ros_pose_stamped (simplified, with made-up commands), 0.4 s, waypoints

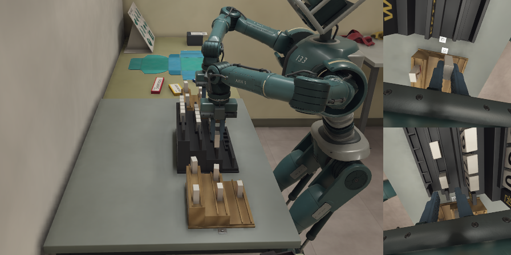R 414 -73 142, 0 1 -100, 100 2 0, 30. L 417 240 160, 0 1 -100, -100 2 0, 15. Base. Camera 559 1371 758, -5 -89 -45, -100 5 2
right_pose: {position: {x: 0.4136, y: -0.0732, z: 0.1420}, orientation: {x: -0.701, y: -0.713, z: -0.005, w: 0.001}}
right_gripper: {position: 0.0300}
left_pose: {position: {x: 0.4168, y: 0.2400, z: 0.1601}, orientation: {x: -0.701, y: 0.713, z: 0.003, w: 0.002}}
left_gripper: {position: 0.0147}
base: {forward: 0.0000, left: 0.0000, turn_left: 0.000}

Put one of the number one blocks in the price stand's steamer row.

right_pose: {position: {x: 0.4228, y: -0.2018, z: 0.1220}, orientation: {x: -0.683, y: -0.730, z: -0.001, w: -0.003}}
left_pose: {position: {x: 0.4084, y: 0.0730, z: 0.1484}, orientation: {x: -0.707, y: 0.707, z: 0.001, w: 0.001}}
left_gripper: {position: 0.0000}
base: {forward: -0.0002, left: 0.0000, turn_left: 0.000}
